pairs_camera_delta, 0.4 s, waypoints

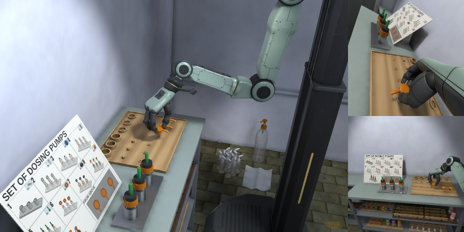R -65 46 1535, -4 86 50, -83 25 -50, 26, tips 19 31 149, 31 75 150, 8 78 149, -13 52 68. Camera 883, 4 -87 -50

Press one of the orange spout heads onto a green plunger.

position x=-12 y=+3 z=-101 rotation rx=-0.1 ry=+0.0 rz=-0.2 grip=-15 thumb thumb_x=+2 thumb_y=+15 thumb_z=-4 index index_x=-1 index_y=-7 index_z=-2 middle middle_x=+0 middle_y=-6 middle_z=-2 ring ring_x=+0 ring_y=-1 ring_z=+0
